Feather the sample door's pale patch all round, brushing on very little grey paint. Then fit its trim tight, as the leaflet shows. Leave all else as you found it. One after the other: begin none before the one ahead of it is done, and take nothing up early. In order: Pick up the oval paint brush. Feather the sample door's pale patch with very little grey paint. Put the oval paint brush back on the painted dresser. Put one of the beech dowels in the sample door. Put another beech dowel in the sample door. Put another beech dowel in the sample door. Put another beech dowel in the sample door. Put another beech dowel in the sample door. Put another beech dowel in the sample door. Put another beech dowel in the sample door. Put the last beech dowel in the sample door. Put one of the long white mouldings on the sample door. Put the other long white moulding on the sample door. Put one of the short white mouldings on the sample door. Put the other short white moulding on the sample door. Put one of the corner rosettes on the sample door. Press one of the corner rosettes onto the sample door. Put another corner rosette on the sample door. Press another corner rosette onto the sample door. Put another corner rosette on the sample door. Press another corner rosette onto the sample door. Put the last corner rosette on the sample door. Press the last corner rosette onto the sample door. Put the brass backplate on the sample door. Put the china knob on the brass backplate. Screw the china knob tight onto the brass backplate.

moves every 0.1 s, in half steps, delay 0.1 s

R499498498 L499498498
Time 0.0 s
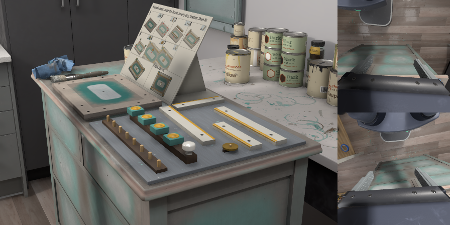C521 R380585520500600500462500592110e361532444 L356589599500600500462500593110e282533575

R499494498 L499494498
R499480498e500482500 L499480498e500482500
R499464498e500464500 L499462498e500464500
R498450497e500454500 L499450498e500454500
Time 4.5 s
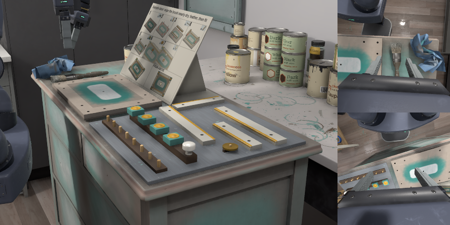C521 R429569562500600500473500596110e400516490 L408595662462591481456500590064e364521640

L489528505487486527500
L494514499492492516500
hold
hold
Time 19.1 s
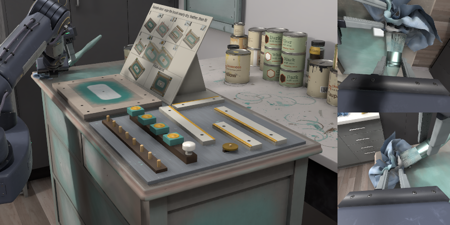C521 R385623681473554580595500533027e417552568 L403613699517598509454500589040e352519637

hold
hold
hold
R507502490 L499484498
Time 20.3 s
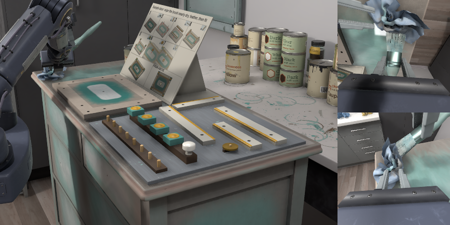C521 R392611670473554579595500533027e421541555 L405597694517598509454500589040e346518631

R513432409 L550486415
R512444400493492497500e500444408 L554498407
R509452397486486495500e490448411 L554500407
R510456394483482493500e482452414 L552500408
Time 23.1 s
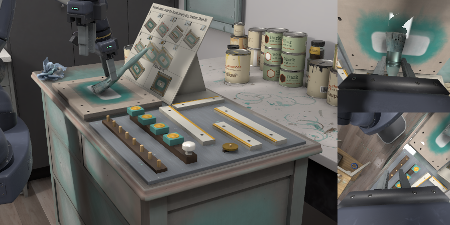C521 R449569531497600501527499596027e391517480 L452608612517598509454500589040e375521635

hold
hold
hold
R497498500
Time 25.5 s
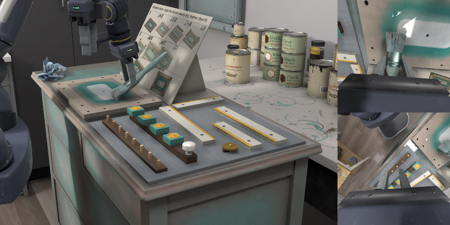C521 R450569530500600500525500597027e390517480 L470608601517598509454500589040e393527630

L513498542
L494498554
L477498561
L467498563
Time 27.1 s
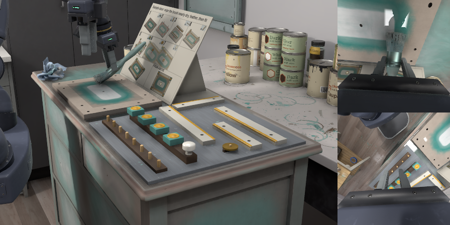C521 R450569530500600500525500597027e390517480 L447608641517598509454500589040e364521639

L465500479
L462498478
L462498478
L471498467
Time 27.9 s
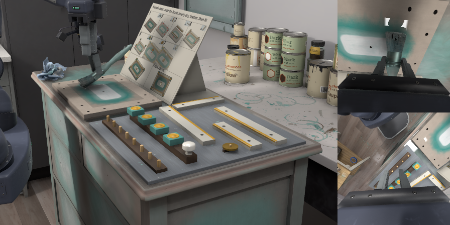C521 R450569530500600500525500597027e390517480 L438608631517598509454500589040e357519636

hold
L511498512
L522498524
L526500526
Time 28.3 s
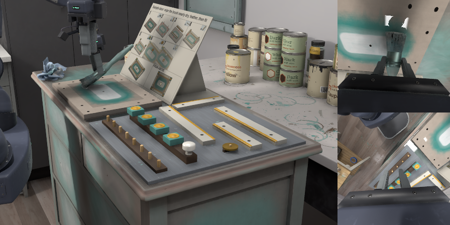C521 R450569530500600500525500597027e390517480 L440608633517598509454500589040e359519637

L525498524
L528498524
L529498523
L532500521
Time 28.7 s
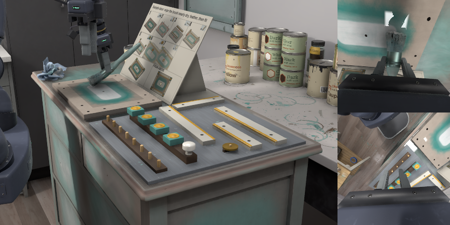C521 R450569530500600500525500597027e390517480 L446608638517598509454500589040e364521639

L533498515
L535498504
L535498490
L538498470
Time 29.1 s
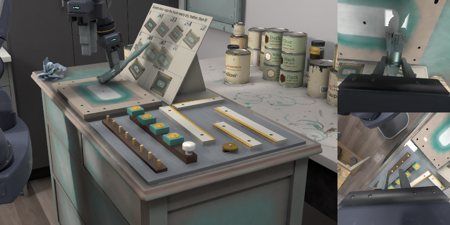C521 R450569530500600500525500597027e390517480 L454608640516598509454500589040e371523640

L541498451
L535500440
L528496436
L501482447
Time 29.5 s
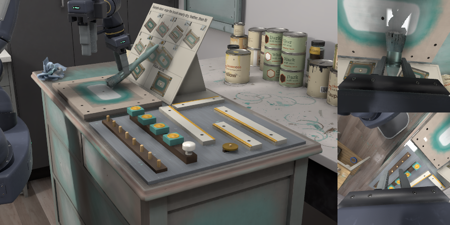C521 R450569530500600500525500597027e390517480 L462608628517598509454500589040e379525638

L471468464
L438468503
L415478536
L404498552
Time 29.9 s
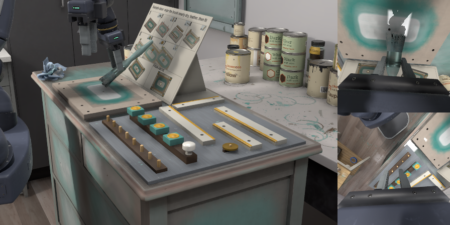C521 R450569530500600500525500597027e390517480 L451603627518598509454500589040e368521637

L410516543
L439526515
L469526485
L502516459
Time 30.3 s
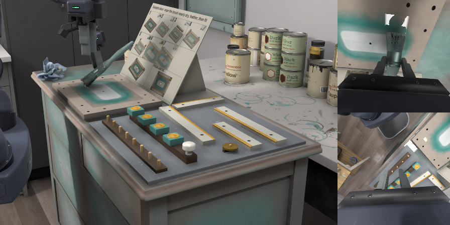C521 R450569530500600500525500597027e390517480 L438607631517598509454500589040e357519635

L522506442
L532500435
L532500435
L529498437e547508503
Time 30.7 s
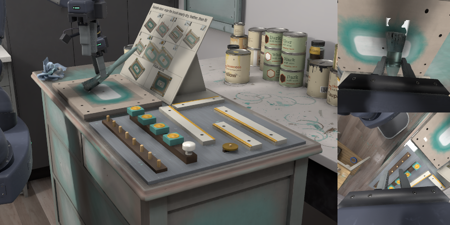C521 R450569530500600500525500597027e390517480 L444608619517598509454500589040e366520635

L529498437
L530498436
L530500436
L530500439
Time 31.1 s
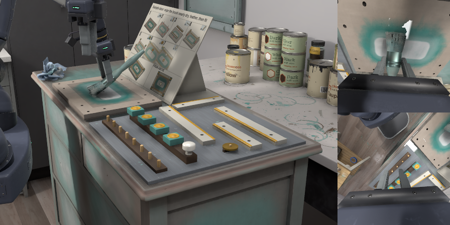C521 R450569530500600500525500597027e390517480 L451608606517598509454500589040e376522634

L533500439
L536498451
L540498466
L540500491
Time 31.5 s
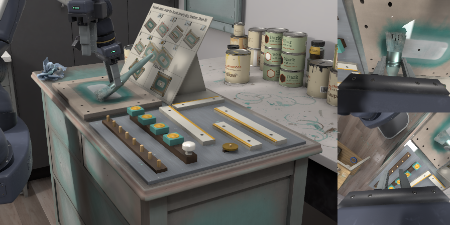C521 R450569530500600500525500597027e390517480 L459608595516598509454500589040e387524630

L541500505
L539498514
L537498517
L536498519
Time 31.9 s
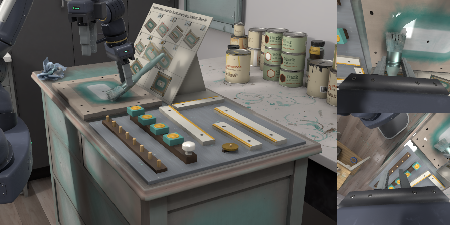C521 R450569530500600500525500597027e390517480 L467608597516598509454500589040e393527630

L535498524
L526500540
L515496555
L507484557
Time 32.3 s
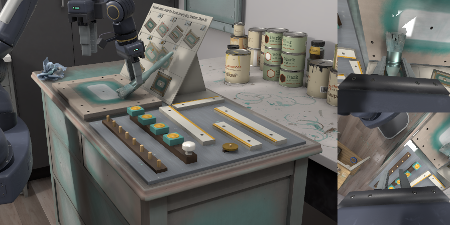C521 R450569530500600500525500597027e390517480 L473608605517598509454500589040e395529632

L506474550
L503478528
hold
hold
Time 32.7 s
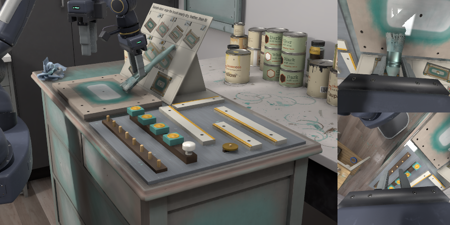C521 R450569530500600500525500597027e390517480 L474605612517598509454500589040e393529634

hold
L497480500
L496458501498500501500e495500504
L487434507496500508500
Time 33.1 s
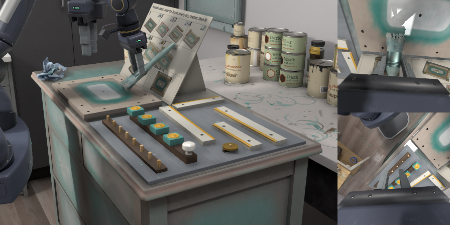C521 R450569530500600500525500597027e390517480 L474601612517598508454500589040e392528634

L473426517492498516500
L448444537488496521500
L423474558488496524500
L410498570488496524500
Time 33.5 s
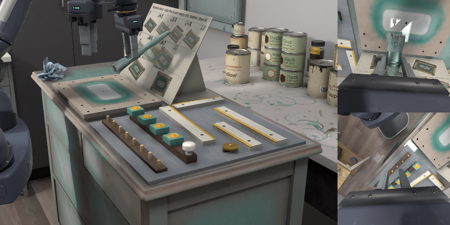C521 R450569530500600500525500597027e390518480 L464590619503600501452501588040e386527637

L408512571488496524500
L407516572489496525500
L407516572489498525500
L407516570488496524500
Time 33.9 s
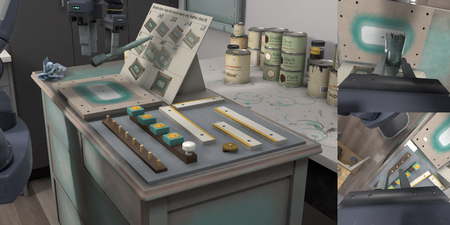C521 R450569530500600500525500597027e390518480 L445593634486599492450500587040e376525642

L409516568488496524500
L410514570488496524500
L410514570488496524500
L408516571486496522500
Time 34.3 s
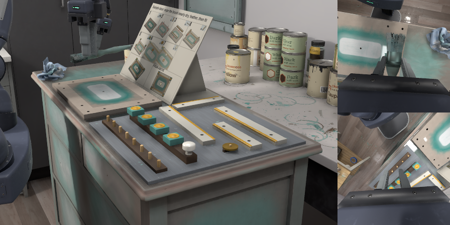C521 R450569530500600500525500597027e390518480 L426596649470594482448500585040e369525645

L410520570486498522500
L418538561488498524500e499516530
L434558548488496524500
L458574530490498517500
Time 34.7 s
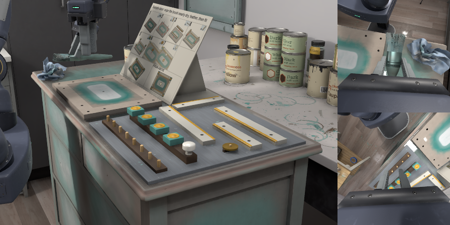C521 R450569530500600500525500597027e390517480 L409605662456585471445500584040e368528650

L482576513494500509500
L493564500498500504500
L496548498
L499532498
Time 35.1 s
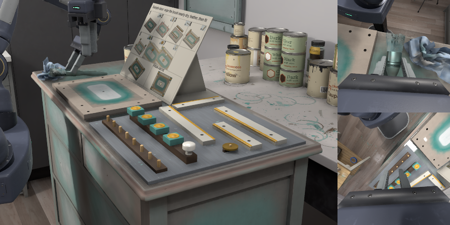C521 R450569530500600500525500597027e390517480 L407618664452582469445500584040e372532655

L499524498
L499518498
L499514498
L499516498500500500500
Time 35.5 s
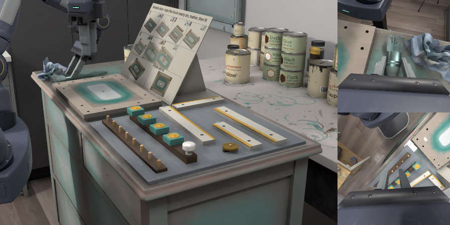C521 R450569530500600500525500597027e390517480 L407621664452582469445500584040e373533656

hold
hold
L497514500500500497522
hold
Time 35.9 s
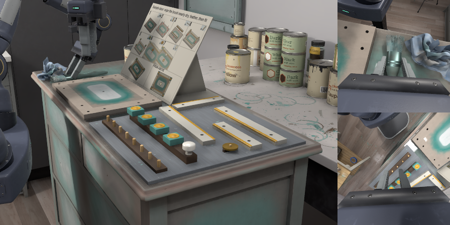C521 R450569530500600500525500597027e390517480 L407621664451581468445500584040e374534656

hold
hold
L499502498
hold
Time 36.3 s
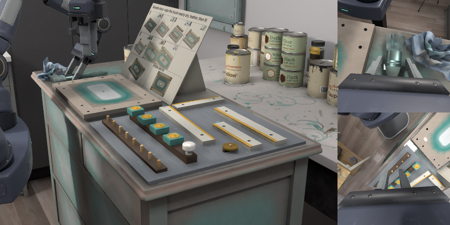C521 R450569530500600500525500597027e390517480 L407623664452582468445500584062e374534656

L499492498
L499484498
L500476500504500495500
L503468500509500486500
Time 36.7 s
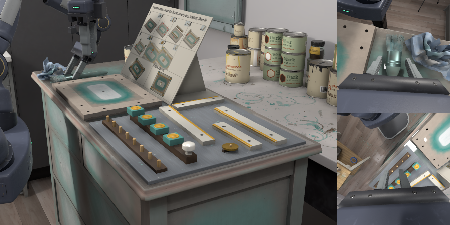C521 R450569530500600500525500597027e390517480 L407620664453583469445500584062e372533655

L503462500514500478500
L503458500517500473500
L505456504519500472500
L505456504519500472500
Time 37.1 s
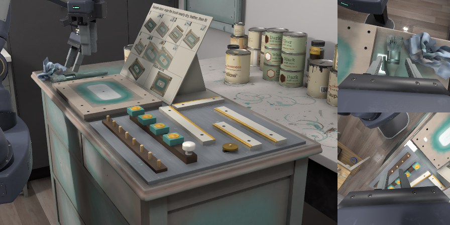C521 R450569530500600500525500597027e390517480 L408612665469593480445500584062e362525647

L505458504519500472500
L505462504519500469500
L507470503519500469500
L507480503519500472500
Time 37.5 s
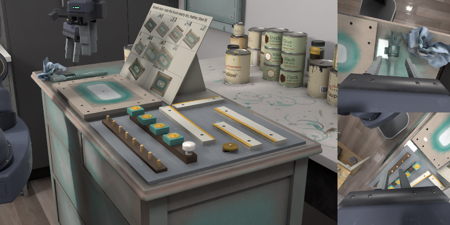C521 R450569530500600500525500597027e390517480 L410605666490599494445500584062e350519636

L505488504514500478500
L501494502506500488500
hold
hold
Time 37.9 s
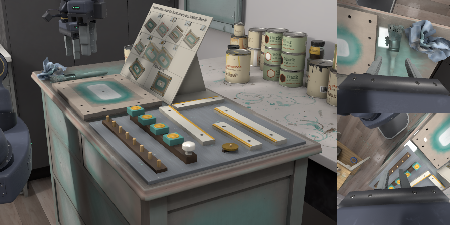C521 R450569530500600500525500597027e390517480 L411603666500600500445500584062e346517632

B501496497
B503486489
B506471478
B508457468
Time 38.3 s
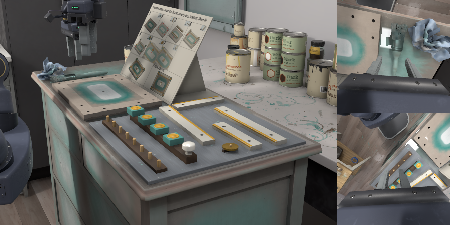C521 R451569523500600499528501596027e391517473 L417603660500600499448501585062e351517627

B510446460
B510443457
B510445459
B509450463
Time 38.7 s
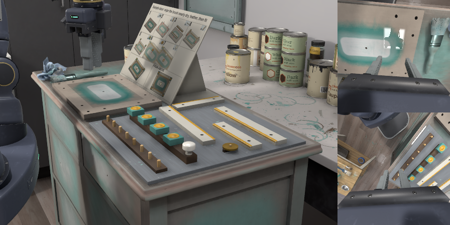C521 R457569489500600500540500592027e391517448 L439603629500600500459500591062e370517605

B508461471
B505476481
B503488490
B504489491
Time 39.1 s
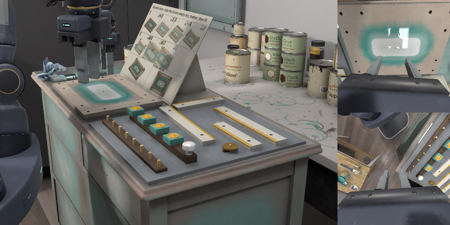C521 R458569471500600500545500589027e390517435 L449603612500600500464500593062e378517593

B510478483
B516464472
B519454464
B521446459
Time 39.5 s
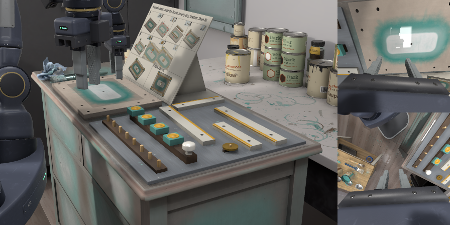C521 R462569452500600500552501586027e390517421 L463603594500600500471500596062e390517579

B522446459
B520452462
B516460469
B512471477
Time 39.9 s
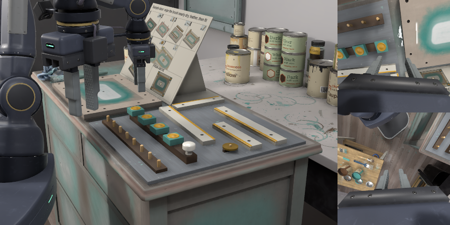C521 R463569421500600500561500579027e389517398 L480603562500600500482500598062e407517555

B506486489
hold
hold
hold
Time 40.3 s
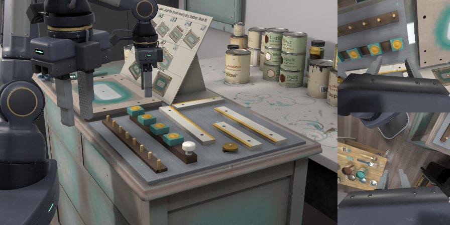C521 R463569417500600500562500578027e388517394 L482603557500600500484500599062e409517551

hold
hold
L497498500
hold
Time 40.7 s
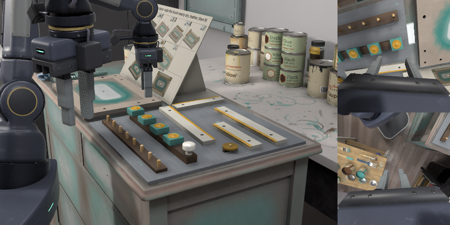C521 R463569416500600500562500578027e389517394 L483603556500600500484500599062e409517551

hold
hold
L482502496500496500500
L464506491500492500462
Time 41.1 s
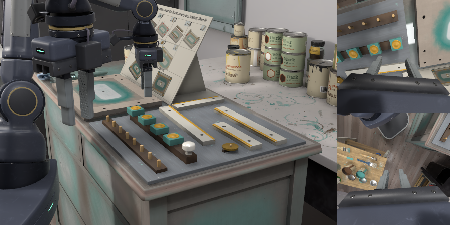C521 R463569417500600500562500578027e389517394 L482603556500600500483500599062e408517551

L445510485500486500500
L434512481500482500500
L425512478500480500500
L422514477500480500500
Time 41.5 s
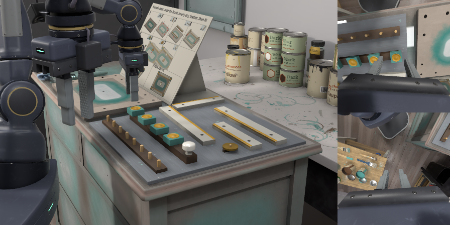C521 R463569417500600500562500578027e389517394 L469606553500600500471500596042e397516546

L430516482500482500500
L442518485500482500500
L461520491500482500500
L479520495500484500500
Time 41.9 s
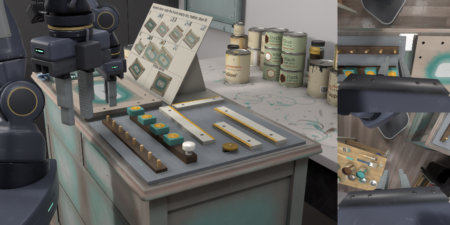C521 R463569417500600500562500578027e389517394 L457610549500600500458500591024e387516540

L492514499
hold
hold
hold
